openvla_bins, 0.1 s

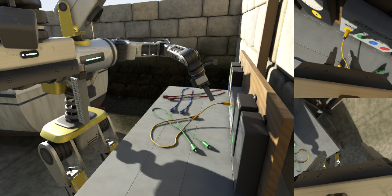R -143 46 257, 4 93 36, -66 30 -69, 110. L 293 -8 852, 53 81 24, -13 36 -92, 36. Base. Camera 422, -4 -93 -36

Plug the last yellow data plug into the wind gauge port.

128 128 128 128 128 128 255 115 134 131 127 111 121 83 128 128 128
